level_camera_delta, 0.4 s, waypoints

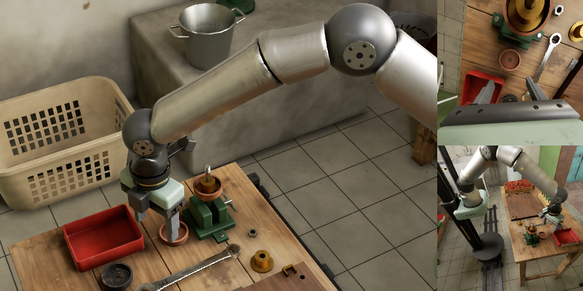R -118 902 781, 0 100 0, 78 0 -62, 69. Camera 973, 0 67 74, 100 0 0

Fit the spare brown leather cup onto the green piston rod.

R526515527500552500500
